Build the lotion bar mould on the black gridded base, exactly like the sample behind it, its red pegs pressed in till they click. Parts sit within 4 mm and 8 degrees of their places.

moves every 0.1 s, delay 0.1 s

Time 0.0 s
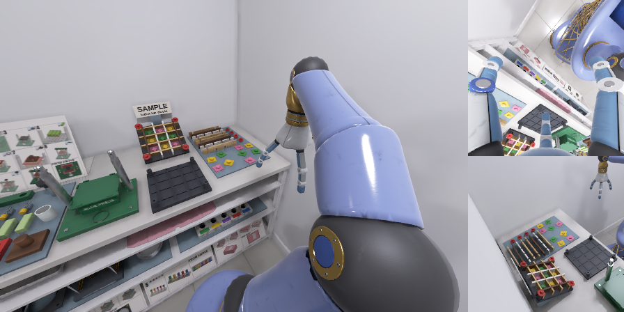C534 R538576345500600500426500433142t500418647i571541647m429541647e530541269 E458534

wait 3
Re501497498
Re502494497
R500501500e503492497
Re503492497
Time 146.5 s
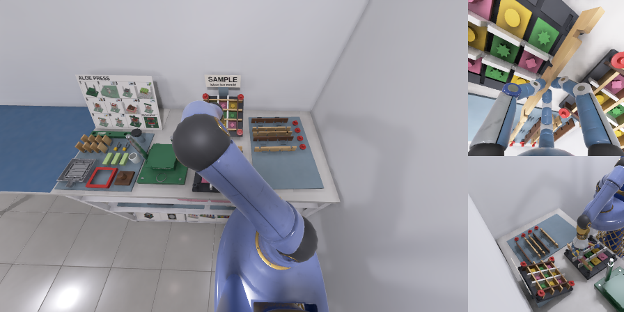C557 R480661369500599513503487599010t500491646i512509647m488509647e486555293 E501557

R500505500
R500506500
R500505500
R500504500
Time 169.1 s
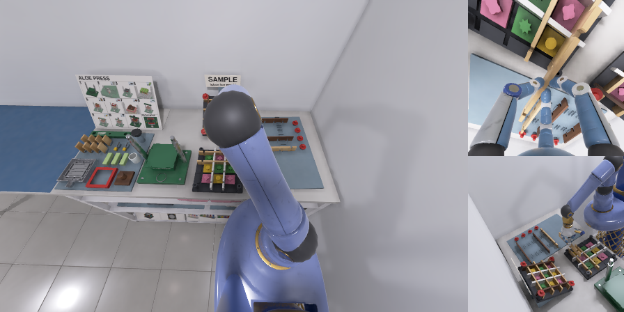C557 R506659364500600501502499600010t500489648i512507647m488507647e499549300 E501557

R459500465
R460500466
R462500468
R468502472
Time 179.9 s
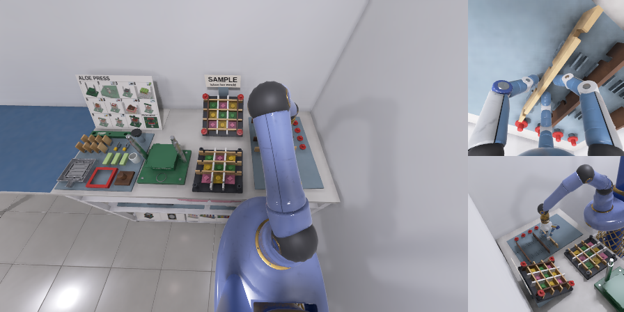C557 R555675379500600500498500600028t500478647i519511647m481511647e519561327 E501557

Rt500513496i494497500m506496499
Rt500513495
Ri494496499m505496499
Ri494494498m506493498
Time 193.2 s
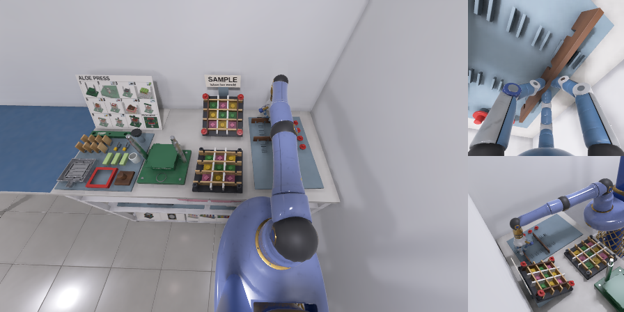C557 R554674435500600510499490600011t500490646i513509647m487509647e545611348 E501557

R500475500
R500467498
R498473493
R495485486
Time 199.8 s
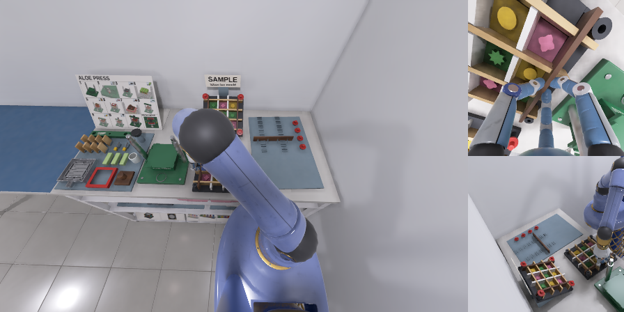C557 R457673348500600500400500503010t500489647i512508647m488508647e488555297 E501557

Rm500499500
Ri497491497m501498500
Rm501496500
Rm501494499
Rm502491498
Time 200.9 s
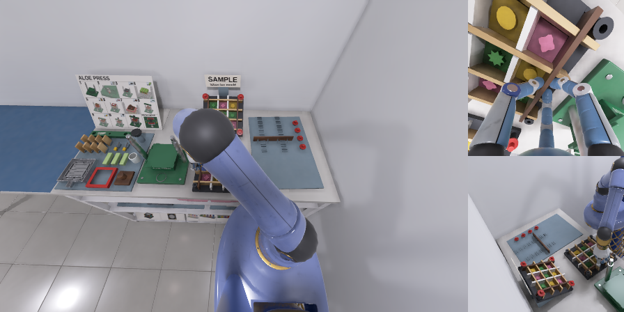C557 R457673348500600500400500503012t500487648i511509646m488510647e488555297 E501557

Rt500497499i506502501m495502501
Ri507502501m494503501
R499500500t500499500i508503502
R499498500i509503503m493503502
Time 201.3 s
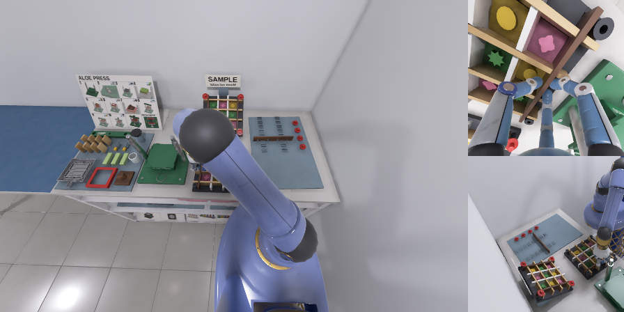C557 R457673348500600500400500503014t500485646i511509645m487510646e488555297 E501557

R499494500i509503503m493503502
R500490500i508502503m493502502
R506486502
R517481508i501500500m502499500
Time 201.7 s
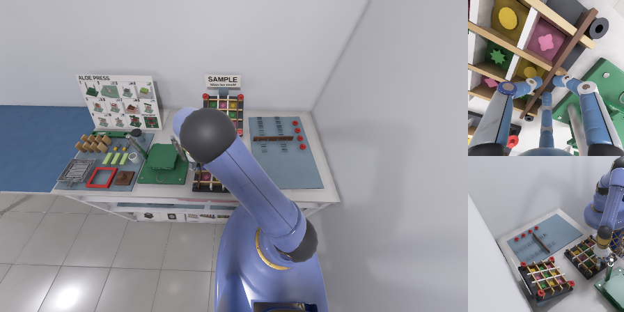C557 R457671348500600500400500503024t500484647i518512647m481513647e489554296 E501557

R530482515500503499500t500499500i496498499m505497499
R541490521500509499500i494497499m505496499
R547498524500516500500t500499500e513497511
R549500525500522500500e511499512
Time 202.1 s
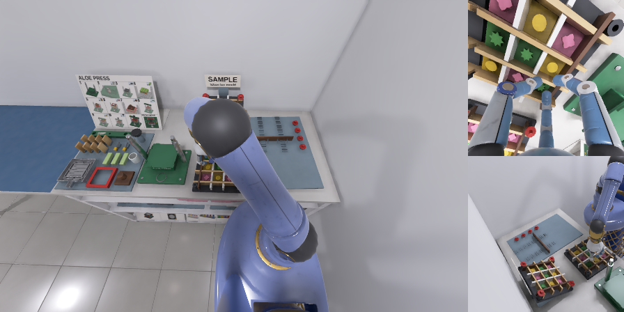C557 R466665352501600500400501507023t500484647i518511647m483511647e495550297 E501557

R549500524500526500500i499499500e510501513
R549499524500530500500
R548499524500532500500
R548499524500534500500
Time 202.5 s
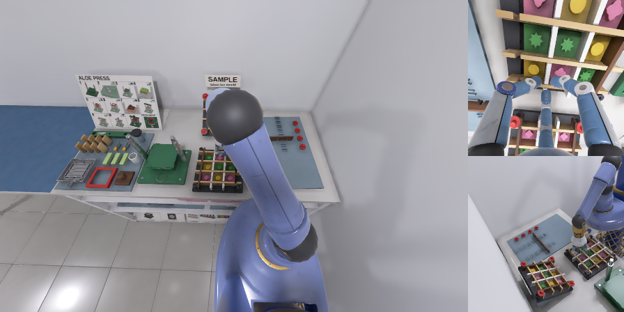C557 R487665363500600500409500541018t500483647i515509647m485509647e500550303 E501557

R549500524501534500500
R549500524501534500500
R549500524500533500500e506512520
R548500525500531500500
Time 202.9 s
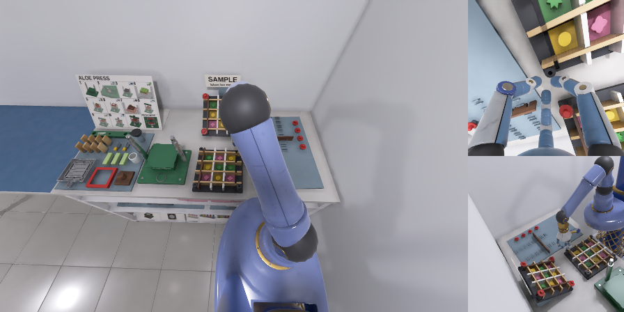C557 R511664375500600500446500584018t500483647i515509647m485509647e505553311 E501557

R548500524501528499500
R549499524501525499500
R548499523501520500500
R548500523501512500500
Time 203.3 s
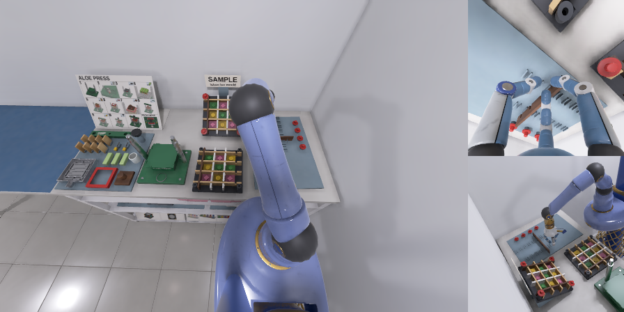C557 R532664386500600500487500599018t500483647i515509647m485509647e510559321 E501557

R544501522501505500500e521517522
R536504518
R525507513
R514508507
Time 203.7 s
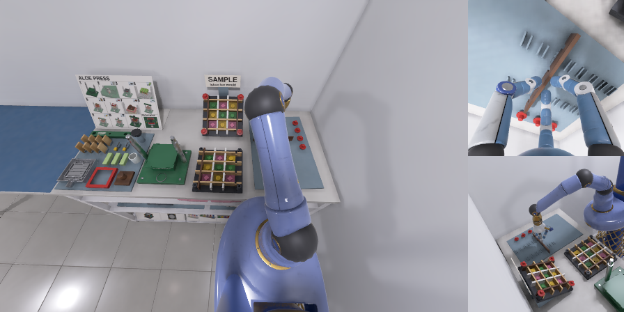C557 R549665395500600500498500600018t500483647i515509647m485509647e519567331 E501557

R506507503
hold
hold
hold
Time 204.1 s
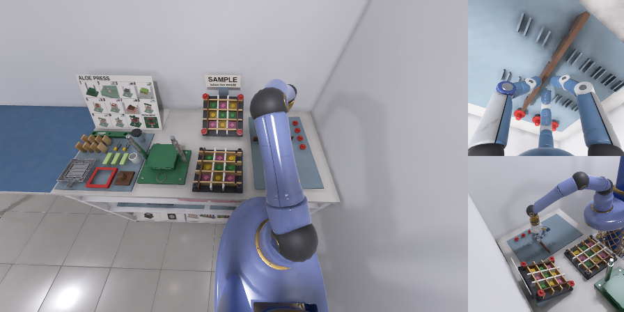C557 R555668398500600500498500600018t500483647i515509647m485509647e522569333 E501557

hold
hold
R500505499t500495500i504502500m496502500
R499510499
R499513500499501500500i504502500
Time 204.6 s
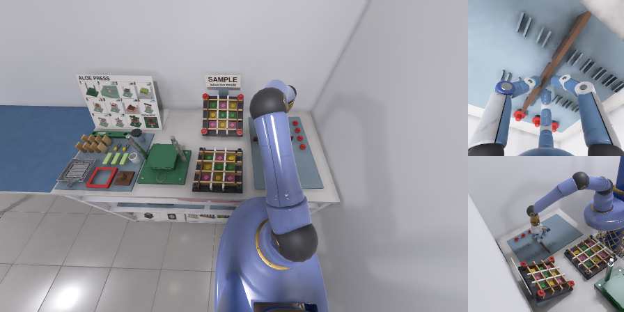C557 R555669398500600501498499600020t500482647i515509647m484509647e522569333 E501557

R499513500
R500510500
R500506499
hold
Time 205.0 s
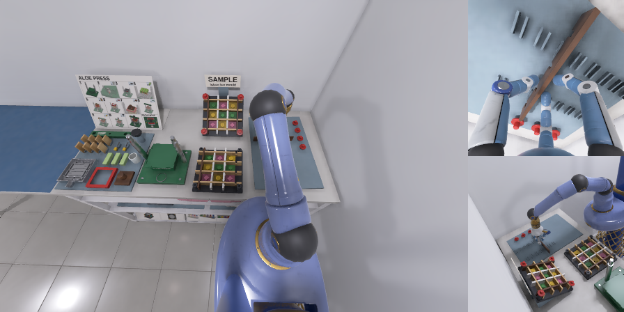C557 R555674398500600500499500600028t500478647i519511647m481511647e522572335 E501557

R500501500
hold
hold
Rt500506501i495497500m505497500
Rt500512497
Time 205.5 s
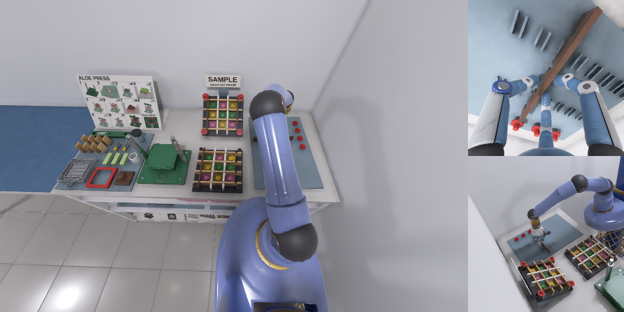C557 R554675398500600500499500600028t500478647i519511647m481511647e522572335 E501557

Rt500513496i494497500m506497500
Rt500514495i496497500m504497500
Rt500512496i495496499m505496499
Ri493493497m507493497
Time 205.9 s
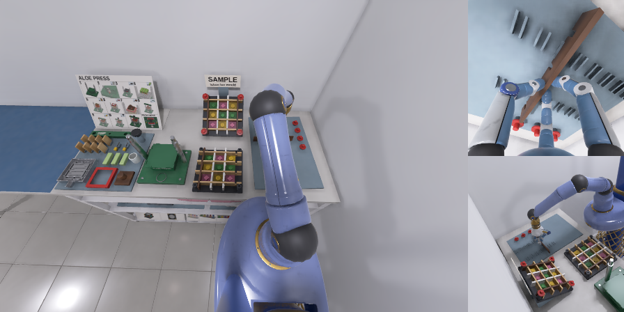C557 R554675398500600500499500600014t500490645i514510648m486510648e522572335 E501557

Ri493491496m507490496
Ri493488495m507488495
Ri493487494m506486494
Ri494486494
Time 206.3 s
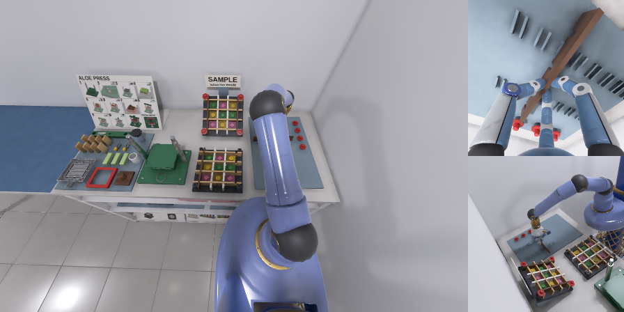C557 R554675398500600500499500600011t500490646i513509648m487509648e522572335 E501557

hold
hold
R500494500
R500487500
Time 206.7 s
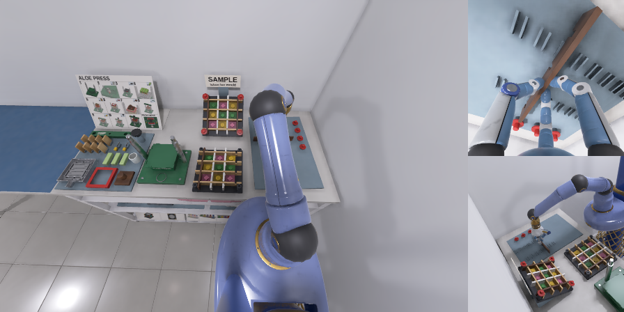C557 R554675398500600500499500600011t500488647i513507647m487507647e522572335 E501557

R500476499
R498467497500499500500
R486470487500490500500e490477481
R474478476500480500500e485472474
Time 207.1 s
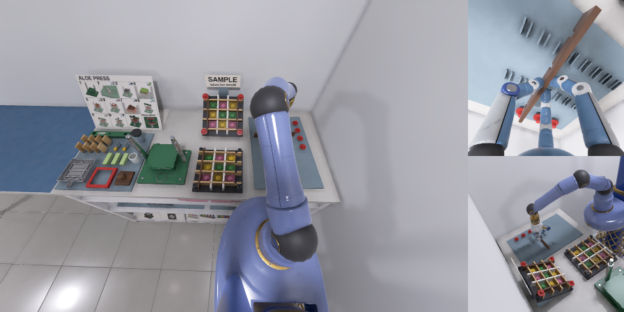C557 R553664396500600500496500600011t500488647i513507647m487507647e521567332 E501557

R468488471500472500500e488472472
R468496470499467500500e492475473
R470500471499466500500e495479476
R471500473499466500500e498482477
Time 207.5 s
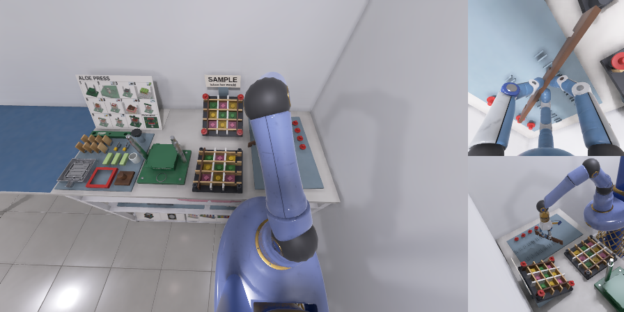C557 R540659384500600501454499589011t500488647i513506647m487507647e516555320 E501557

R472500474499466500500e500484479
R472500474499466501500e501485480
R471500473499466501500
R470500472499466500500
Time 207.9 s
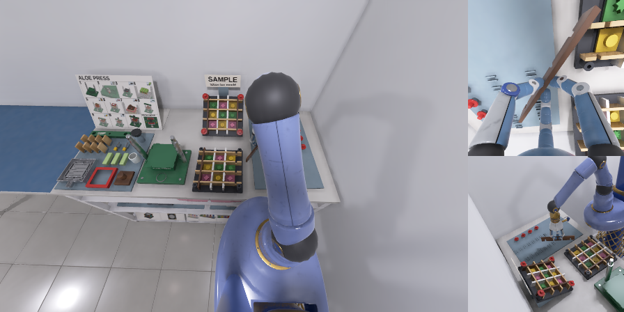C557 R530659374499600501420499560011t500488647i513506647m488507647e516547310 E501557

R467500469499467500500
R465500467500470501500
R464499467500479501500
R465500468499488500500
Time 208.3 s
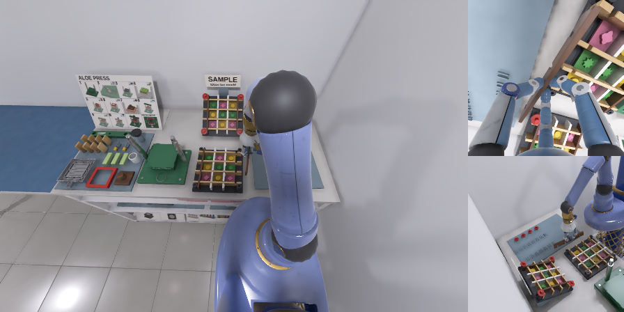C557 R513659358498600501401498510011t500488647i513506647m488507647e517541301 E501557

R470502472499495500500
R477504478
R486506486
R493506493
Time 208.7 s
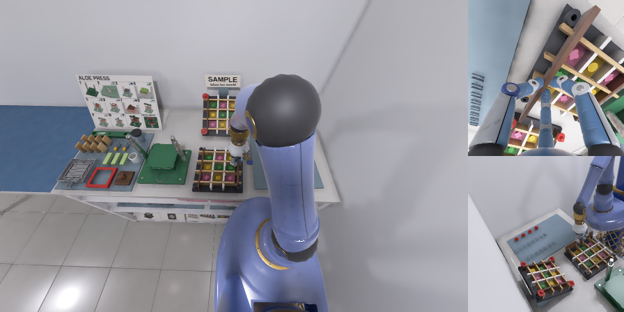C557 R502661347499600500400499503011t500488647i512506647m488507647e515539293 E501557

R497504498
hold
hold
hold
hold
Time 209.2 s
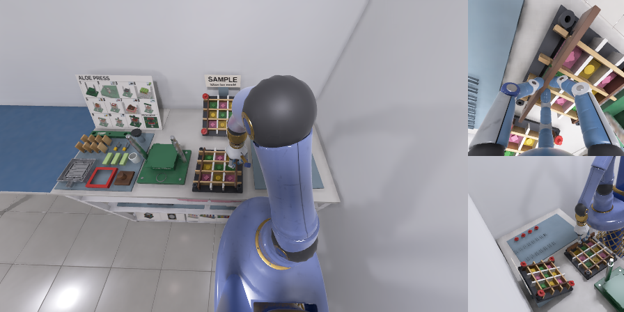C557 R501662346498600500400498503011t500488647i512506647m488507647e514539293 E501557

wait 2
R500500501500500499500
R499500501500500497500
R498500501500500496500
R498501501500501495500
R499502501500501496500
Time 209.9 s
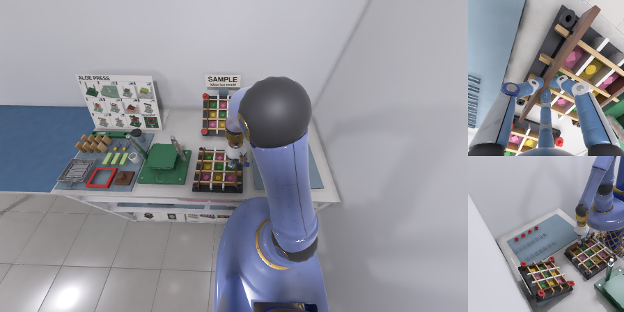C557 R500662346502600500400502503011t500488647i512506647m488507647e512540293 E501557

R499504500
R500505500e494503501
R500505500
R499505500
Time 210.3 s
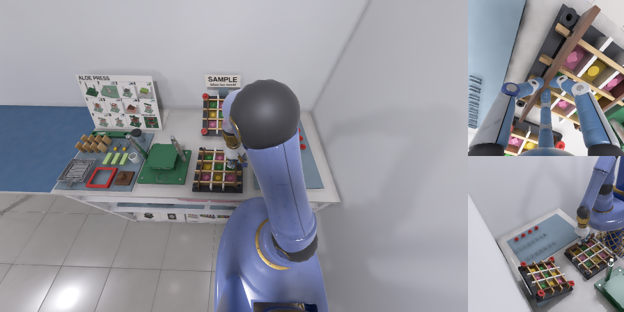C557 R500664346505600499400505504011t500488647i512506647m488507647e509541294 E501557

R501505500
R501505500
R500505500
R500505500
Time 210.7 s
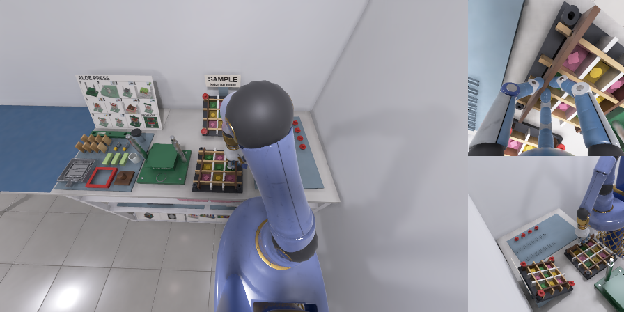C557 R500666347505600500400505504011t500488647i512506647m488507647e508542295 E501557

R500504500
R500504500
R500505500
R500505500
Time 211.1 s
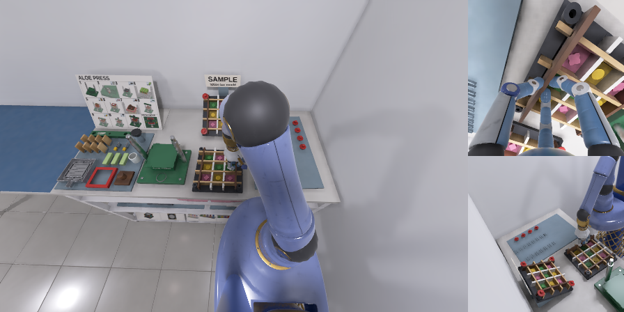C557 R500668347505600500400505504011t500488647i512506647m488507647e507543297 E501557

R500505500
R500505500
R500505500
R500505500
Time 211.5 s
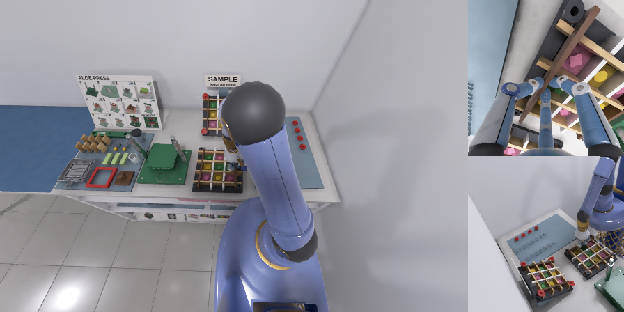C557 R500671347505600500400505504011t500488647i512506647m488507647e506544298 E501557

R500505499
R500504500
R500502500
R500502500i496491496m501501500
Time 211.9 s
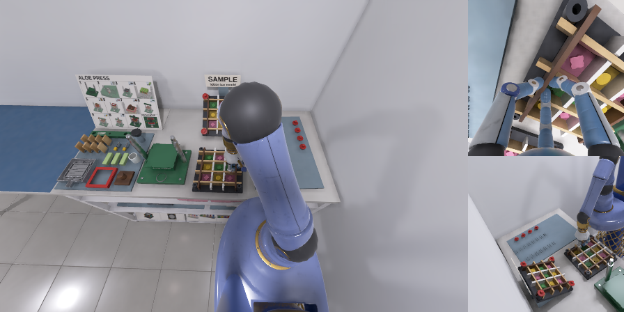C557 R500673347505600499400505504010t500487647i512506647m488506647e506545300 E501557

hold
R500500500m501501499
Rm500499499
Rm500497499
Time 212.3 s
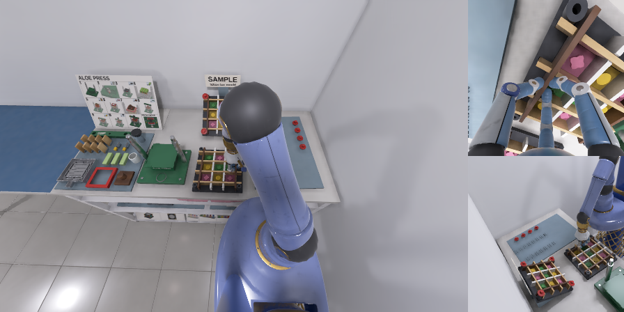C557 R500673347505600499400505504010t500488647i511507646m489508647e506545300 E501557

Ri498493498m500496499
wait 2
R500500500t500509495i498495498m500499500
Rt500504498i499498499
Rt500499500i501500500m499500500
Rt500498500m499500500
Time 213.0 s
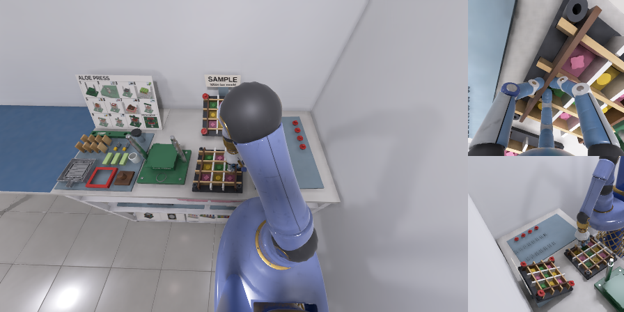C557 R500673347505600499400505504011t500488647i511508647m488509647e506545300 E501557

Rt500498500i502500500m498501500
Rt500498500i503501500m497501500
Ri504501500m496502500
Ri505502501
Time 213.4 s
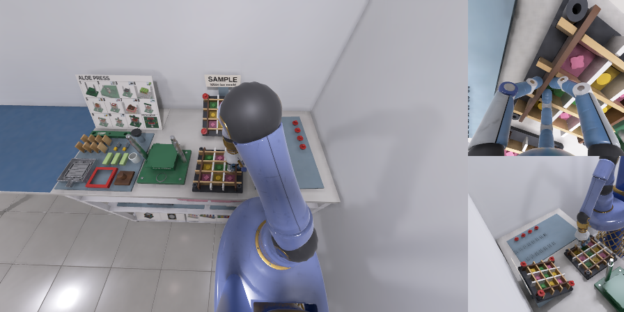C557 R500673347505600500400505504014t500485647i512508646m488509646e506545299 E501557

Ri505502501m495502501
R500499500i506502501
R499496500m495502502
R499492500m495502502
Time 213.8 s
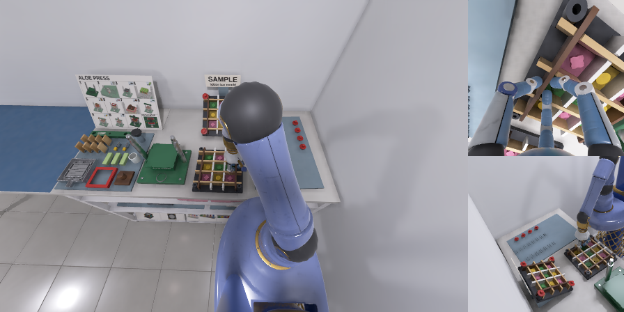C557 R500672347505600500400505504017t500484647i514509646m486510646e506545299 E501557

R501487501m497501501
R511483509t500499500i499499501m502498500
R522481518i498499500
R532487527501500500500i497499500
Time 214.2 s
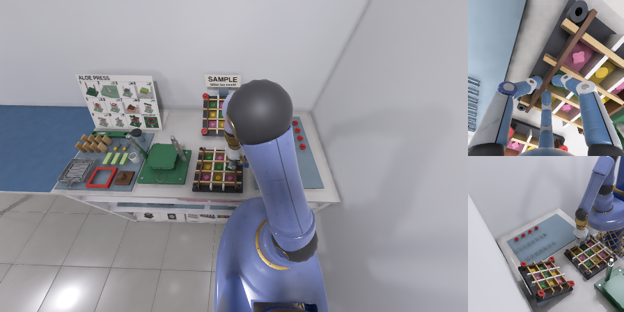C557 R503666349505600500400505504021t500484647i517510647m483511647e509543297 E501557

R539495533
R542499536502500499500m501499500
R543500536
R543499536503499499500
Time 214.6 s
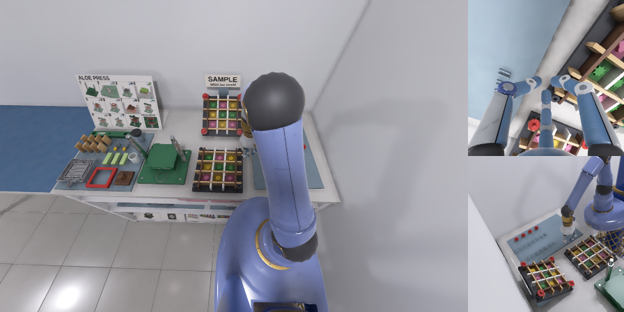C557 R517664362505600501400505504018t500483647i515509647m485509647e515544304 E501557

R543500536504499500500e513510521
R543500536504500500500
R543500536504500499500
R542500535505500499500
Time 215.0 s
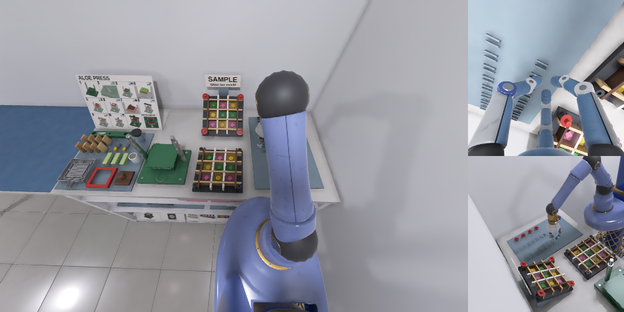C557 R538664380505600506400505504018t500483647i515509647m486509647e521549314 E501557

R542499535505500500500
R542499536504499500500
R542500536504499499500
R542500536504500499500
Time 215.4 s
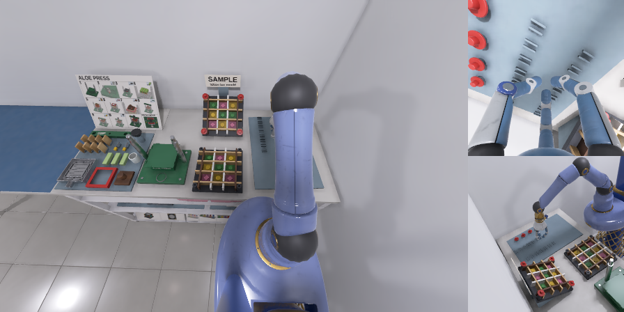C557 R554664394505599510400505503018t500483647i515509647m486509647e531556324 E501557

R542500536504500500500
R542500536504500500500e524527520
R541500536e524532520
R540500536503500499500e527538520
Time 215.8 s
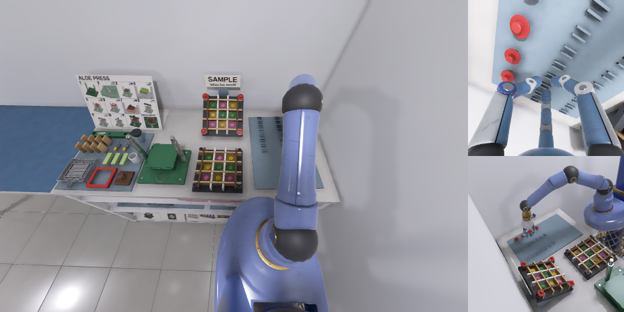C557 R575664412506599515400505503018t500483647i515509647m486509647e542567333 E501557

R540501536
R534505530
R525511523
R514513515501499500500
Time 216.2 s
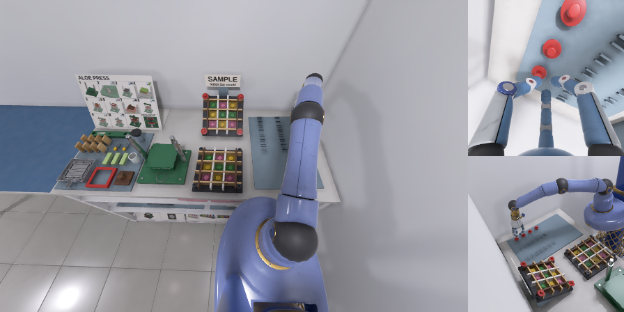C557 R591665426506599516400506504018t500483647i515509647m486509647e555586341 E501557

R506512507
hold
R500501501
hold
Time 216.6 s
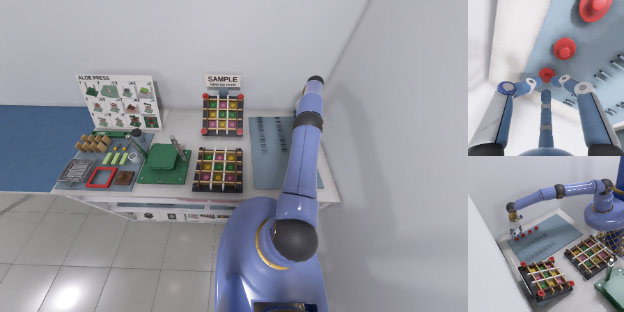C557 R594669429506598517400505503018t500483647i515509647m486509647e560597343 E501557

hold
hold
R500504501t500498500i502501500m498501500
R501509501
R501512501
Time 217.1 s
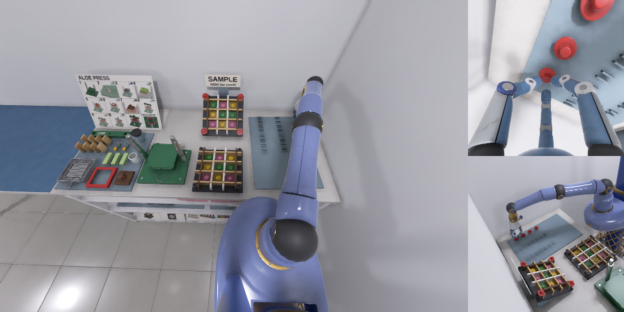C557 R594670429506598517400506503018t500483647i515509647m485509647e560598344 E501557

R500512501
R500509501
R500506500
hold
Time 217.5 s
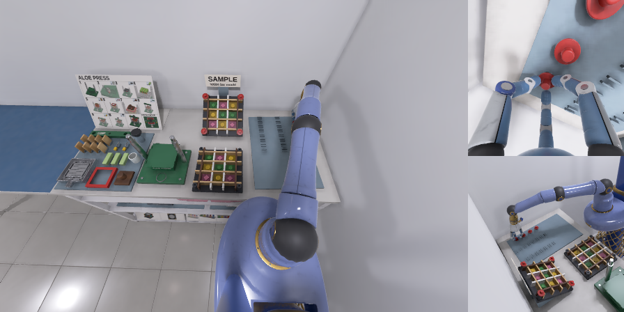C557 R594675429506598517400505503022t500481647i516510647m484510647e561601344 E501557

hold
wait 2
Rt500504500i497498500m503498500
Rt500506500i495497500m505497500
Rt500506500i499499500
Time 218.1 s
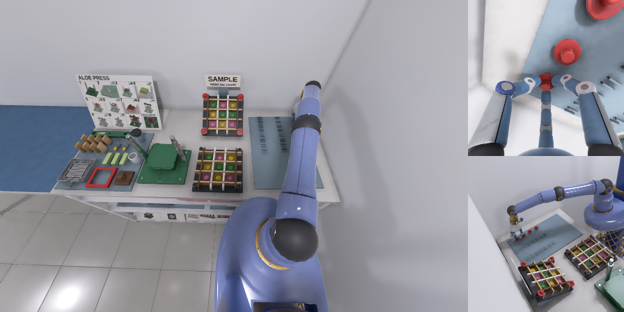C557 R594675429506598517400505503022t500481647i517510647m484510647e561601344 E501557

Rt500504499
Rt500505497i492495496m506496496
Rt500508496i487492494m510494494
Rt500508496m510493494
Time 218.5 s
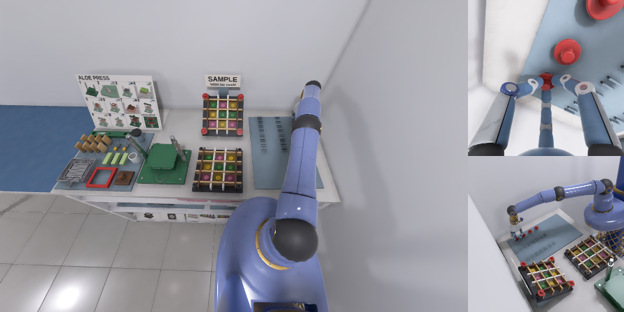C557 R594675429506598517400505503016t500486647i516510648m487508647e561601344 E501557

Rt500508496i486492493m510493494
Rt500509495i485491492m512493493
Rt500510495i484490491m513492493
Ri483490490m514492492
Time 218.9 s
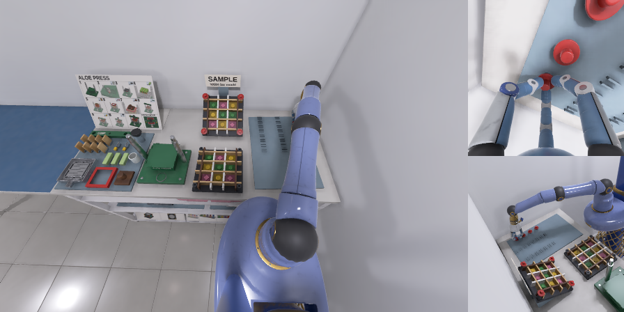C557 R594675429506598517400505503015t500487647i516510648m487508647e561601344 E501557

Rt500510495
Ri484490491
R501499501
R501494501
R500486501
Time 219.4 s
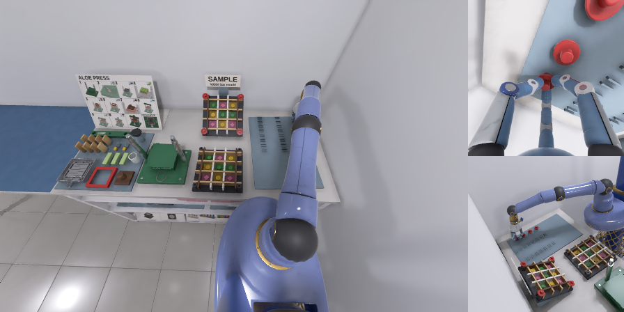C557 R594675429506598516400505503015t500487646i516509648m488508646e561601344 E501557

R499473500
R495465497
R483471488t500505497i491495495m507496496
R471482478500501500500
